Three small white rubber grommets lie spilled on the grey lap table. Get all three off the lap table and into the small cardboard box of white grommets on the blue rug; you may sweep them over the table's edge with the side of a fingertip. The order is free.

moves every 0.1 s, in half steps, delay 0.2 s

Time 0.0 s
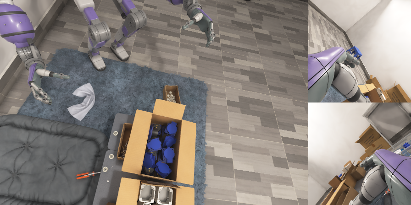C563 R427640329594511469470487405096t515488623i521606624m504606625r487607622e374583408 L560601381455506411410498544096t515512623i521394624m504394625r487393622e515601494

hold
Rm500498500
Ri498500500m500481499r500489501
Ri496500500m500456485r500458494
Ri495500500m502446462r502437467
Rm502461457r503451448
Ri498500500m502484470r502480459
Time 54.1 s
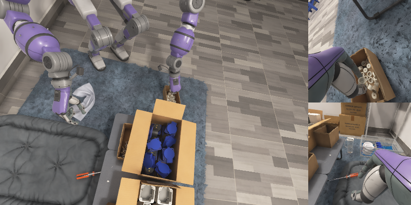C563 R447657306542589481464496407020t515522624i515571626m507543574r490541566e383606391 L562715381512596525474479594007t515469624i516438626m507456568r490459561e561606438

L500520500i500498500
Lt500502500i500498500
Lt500503500i500497500
Lt500506500i500493500m500500501r500500501
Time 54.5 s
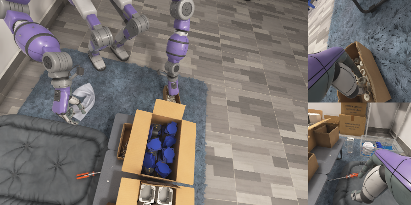C563 R447657306542589481464496407020t515522624i515571626m507543574r490541566e383606391 L562725381511596525474479594009t515470624i516437626m507456569r490459561e551611434

Lt500506500i500493500m500500502r500501503
Lm500501503r500501504
Li499498500m499500504
L500494500r500500502
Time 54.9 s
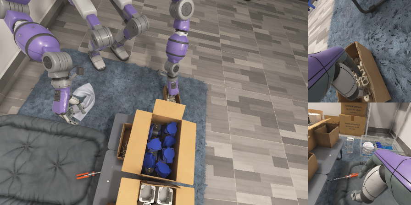C563 R447657306542589481464496407020t515522624i515571626m507543574r490541566e383606391 L562725381512596524474479594017t515476624i516431626m507456569r490459562e551611434

L501478498m500500502
L501454498t500504500i500497500e553468518
L500428500t500509500i500491500m500500501
L498410506t500513500i500488500
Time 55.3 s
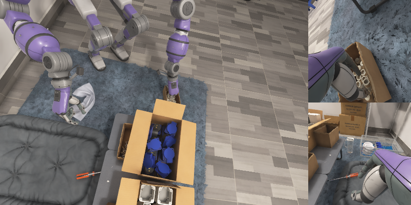C563 R447657306542589481465496407020t515522624i515571626m507543574r490541566e383606391 L562723381512596524474479594020t515477624i515428626m506457573r490460565e553610435

L494398510
L489398517e562442539
L488406519e551446534
L488420519e538456529
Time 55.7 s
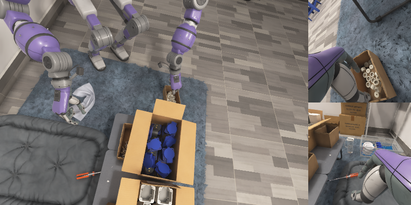C563 R447657306542589481465496407020t515522624i515571626m507543574r490541566e383606391 L561705382512596524473480594037t515489624i515417626m506457574r490460566e568600443

L489444515
L492464510
hold
L499496502
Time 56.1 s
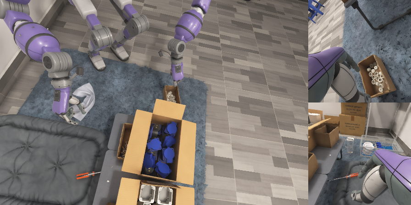C563 R447657306542589481465496407020t515522624i515571626m507543574r490541566e383606391 L559689386512596524474480594040t515491624i515416626m506457574r490460566e576591450

hold
L500500500
hold
hold
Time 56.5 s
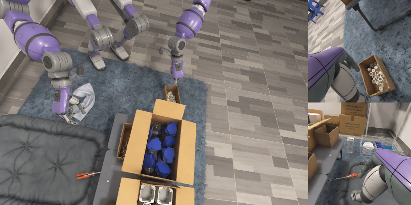C563 R447657306542589481465496407020t515522624i515571626m507543574r490541566e383606391 L558687386512596524474479594040t515491624i515416626m506457574r490460566e577590451

hold
hold
hold
hold
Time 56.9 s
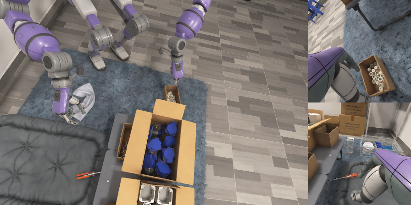C563 R447657306542589481464496407020t515522624i515571626m507543574r490541566e383606391 L558687386512596524474479594040t515491624i515416626m506457574r490460566e577590450

hold
hold
hold
hold
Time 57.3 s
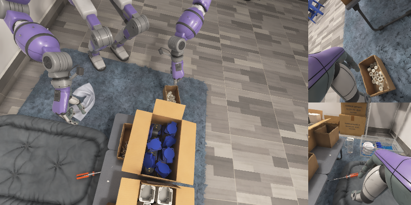C563 R447657306542589481464496407020t515522624i515571626m507543574r490541566e383606391 L558687386512596524474479594040t515491624i515416626m506457574r490460566e577590450

done
